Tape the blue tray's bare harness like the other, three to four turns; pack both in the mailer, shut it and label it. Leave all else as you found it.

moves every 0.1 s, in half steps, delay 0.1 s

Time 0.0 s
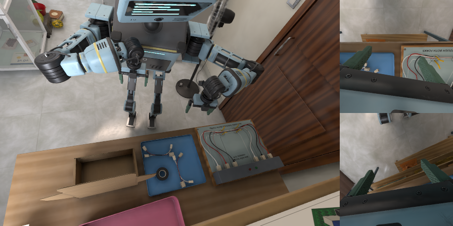C558 R485672390500600500600500501110e413632365 L572680361501600500600499502110e634636404

hold
R500494500 L500494500e498506498
R500478500e502486502 L500478500e496516496
R500462500498500500500e502472504 L500462500498500500500e492512494
R500452500e502462506 L498452500e490504494
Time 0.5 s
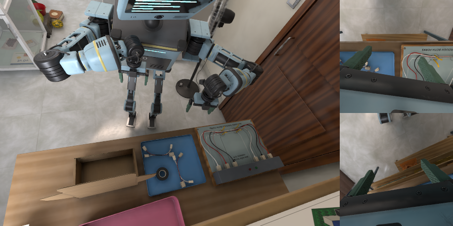C558 R485668390500600499600500501110e413628366 L573675361501600500600499502110e634638403

R500448500e500456508 L498446500e488496494
R500456500e498460510 L500456500e488494496
R500470500e496470510 L500472500502500500500e488496500
R500488500502500500500e498490506 L500490500e488512498
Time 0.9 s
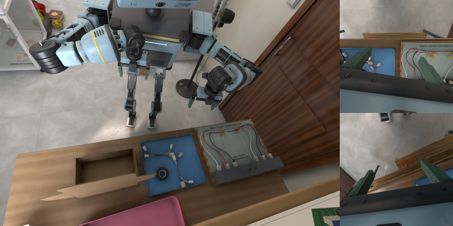C558 R485658390500600499600500501110e413620368 L572666361501600500600499502110e631637402

Re498504502 L500502500e494516498
hold
L500496500500500500500
hold
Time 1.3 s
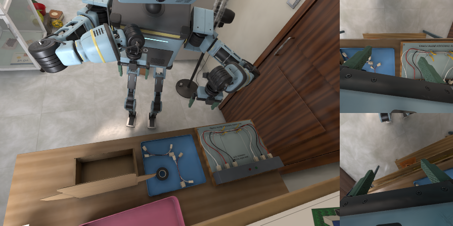C558 R485658390500600500600500501110e413620368 L573666361501600500600499502110e630639402

L498498500500502500460
R500500500 L486498494500510498460
L470496487500520496460e479484468
L447492475500536492460e463464447
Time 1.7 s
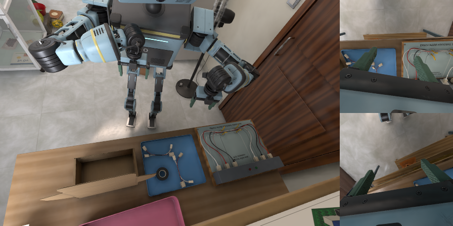C558 R485658390500600500600500501110e413620368 L569666360502600501600498494073e628638399

L429488468502550490460e448452433
L419488462502560488463e434442427
L421492460502564488500e430436436
L429496458500564488500e433434448
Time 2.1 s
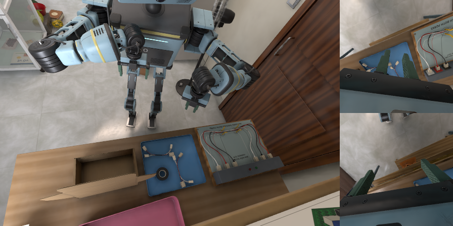C558 R484658390500600500600500501110e413620368 L553664352510599500588491453022e615626384

L437500457500564488500e435438457
L443506457500566488500e435454463
L449510457502566488500e439482467
L457512455502564488500e447498473
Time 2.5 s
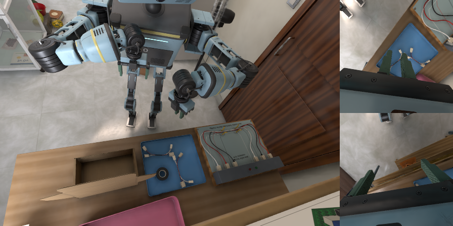C558 R485658390500600500600500501110e413620368 L541665342518598494555485418022e601616376

L463518455502566488500e451504477
L471520455500566488500e464500485
L479526456500566488500
L487530456500566488500
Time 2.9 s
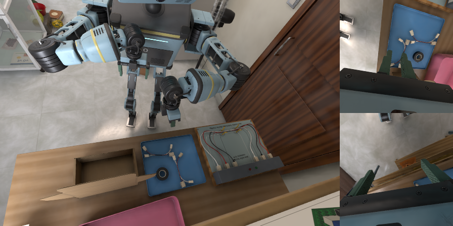C558 R485658390500600500600500501110e413620368 L534670332522597486508484402022e592617372

L493534456502564488500
L501538456502564488500
L507542454500566488500
L515546454500566488500
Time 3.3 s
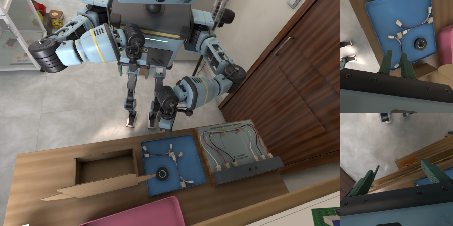C558 R485658390500600500600500501110e413620368 L534678323521595476460486410022e590621371

L521550456502566486500
L529554455502566486500
L535558457502566488500
L541560459500562488500
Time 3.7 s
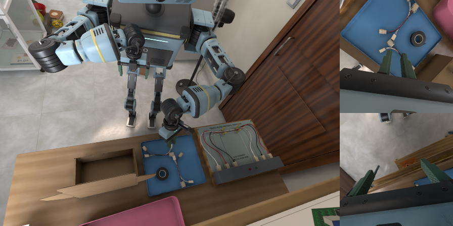C558 R484658390500600500600500501110e413620368 L540690313516594469421494439022e594626372

L543558461500558490500
L537548469500546492500
L525532477500532494500
L514516488500518496500
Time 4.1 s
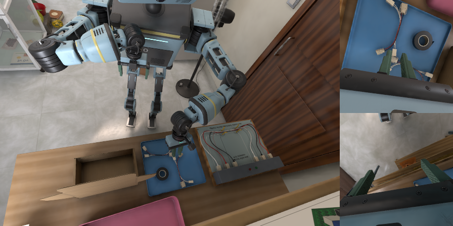C558 R485658390500600500600500501110e413620368 L548700307510593464405499470022e599630374

hold
hold
hold
hold
L504516484
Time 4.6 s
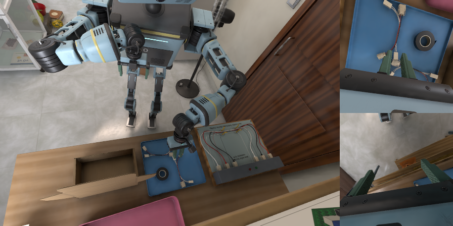C558 R485658390500600500600500501110e413620368 L549701306510593464404500473022e599631374

L509530468
L511544458
L511546456e468522489
L507546468
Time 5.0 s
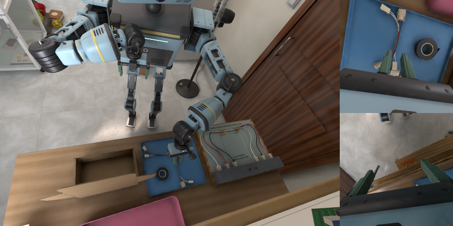C558 R485658390500600500600500501110e413620368 L551709298510593465404500473022e594635373

L504536482
L502524494
hold
hold
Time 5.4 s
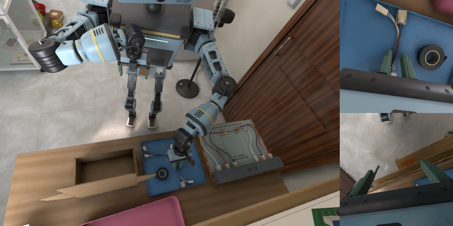C558 R485658390500600500600500501110e413620368 L551715296510593464404500473022e591638372

hold
L502502500
L500506500
L500510500
L500512500
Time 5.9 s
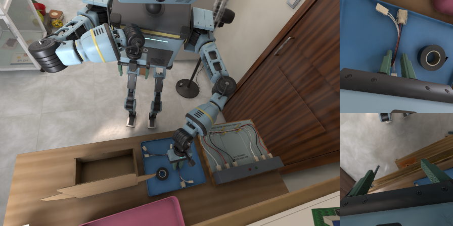C558 R485658390500600500600500501110e413620368 L552716296510593464404500473022e591639372

L500512500
L500500500
hold
hold
